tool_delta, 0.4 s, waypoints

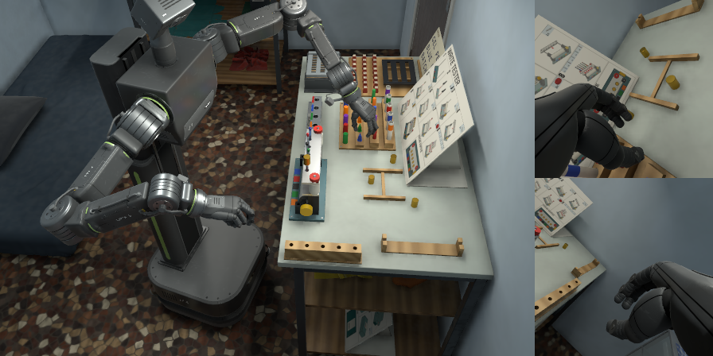R -128 899 715, 34 94 1, 94 -34 4, 21, tips 13 22 105, 20 56 105, 6 57 105, -8 34 55, -18 32 50. L 238 1078 1217, 2 100 0, -80 1 60, 34, tips 13 -16 105, 20 -63 106, 5 -63 105, -9 -34 55, -18 -33 50. Base. Camera 1190, -5 72 69, 100 7 0

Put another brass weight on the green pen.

R498499501500500500501t500500500i500500500m500501500r500500500l499500499 L502499499500500500499t500500500i500500500m500500500r500500500l500500500 B496519477
